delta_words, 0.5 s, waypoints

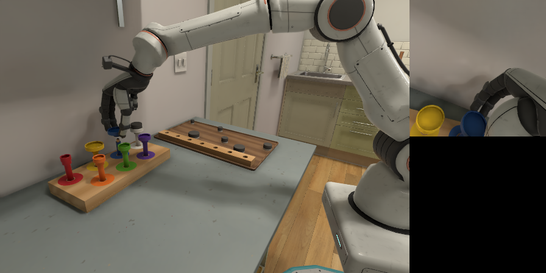R -268 263 667, -12 99 -8, -73 -3 68, 47, tips 22 33 176, 34 101 178, 9 102 178, -14 60 79, -31 59 72. Base. Camera 1248, 1 39 92, 100 -3 0

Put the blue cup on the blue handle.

R left 1 down 15 away 1 tipaway 0 close 14t501513497i499494499m500494499r500500500l501500500 B500500500
